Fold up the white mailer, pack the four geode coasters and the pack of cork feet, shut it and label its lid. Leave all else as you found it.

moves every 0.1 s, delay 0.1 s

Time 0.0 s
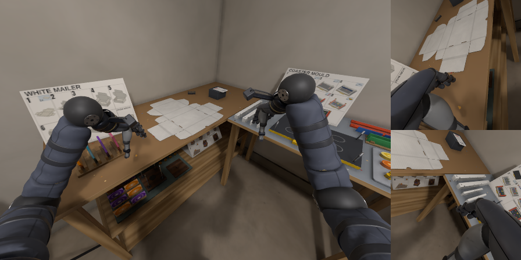C536 R561573355500600500520500598096t515488623i521606624m504606625r487607622l472604602e590585290 L440584346500600500480500402096t515512623i521394624m504394625r487393622l472396602e388593293 E511536

hold
R500498500 L500498500
R500493500e500493500 L500493500e500493500
R500486500e500486500 L500486500e500486499
R500480499e500480500 L500480499e500480500
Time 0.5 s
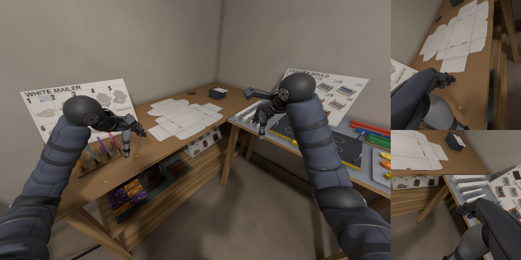C536 R561573355500600500520500598096t515488623i521606624m504606625r487607622l472604602e590586290 L440584346500600500480500402096t515512623i521394624m504394625r487393622l472396602e388594293 E511536

R500475499e500477501 L500475499e501477503
R500473500e499475502 L500474500e501476504
R500477500e499478501 L500477500e501478502
R500480500e500480500 L500480500e500480500
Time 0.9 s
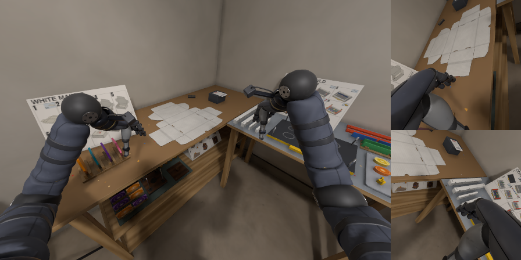C536 R561571355500600500520500598096t515488623i521606624m504606625r487607622l472604602e589585291 L440582346500600500480500402096t515512623i521394624m504394625r487393622l472396602e389593295 E511536

R500481500e501481499 L500481500e500481499
R501481500e501480499 L500481500e500480499
R500479500e500479500 L501479500e500479500
R500479500e500479500 L500479500e500479500
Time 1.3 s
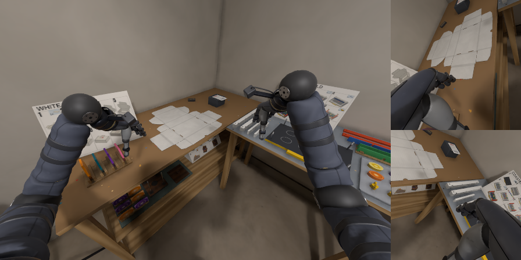C536 R561572355500600500520500598096t515488623i521606624m504606625r487607622l472604602e590585291 L440582346500600500480500402096t515512623i521394624m504394625r487393622l472396602e389594294 E511536

R500479500e500480500 L500479500e500479500
R500479499e500480500 L500479499e500479500
R500480499e500480500 L500480499e500480499
R500482500e500481499 L500482500e499481498
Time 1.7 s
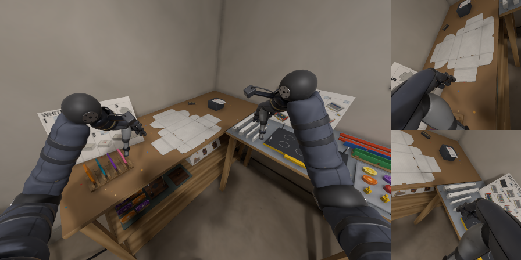C536 R561572355500600500520500598096t515488623i521606624m504606625r487607622l472604602e589585291 L440582346500600500480500402096t515512623i521394624m504394625r487393622l472396602e389593295 E511536

R500486500e501484498 L500486500e499483496
R500492500e501490498 L500492500e499489497
L500497500
hold
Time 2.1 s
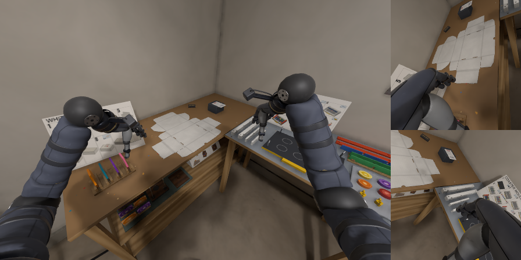C536 R561574355500600500520500598096t515488623i521606624m504606625r487607622l472604602e590585291 L440584346500600500480500402096t515512623i521394624m504394625r487393622l472396602e388593293 E511536

hold
hold
hold
L519515490e492495494
L539532481e487489492
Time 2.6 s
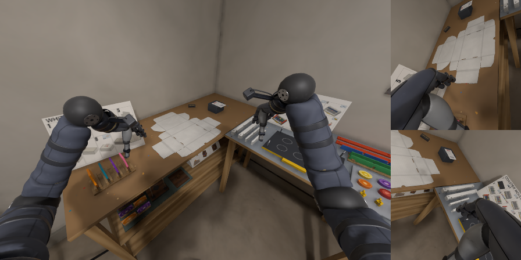C536 R561573355500600500520500598096t515488623i521606624m504606625r487607622l472604602e590585290 L440584346500600500480500402096t515512623i521394624m504394625r487393622l472396602e388593293 E511536

L546539476e491489497
L543536477e503500504
L527523486
L510508495
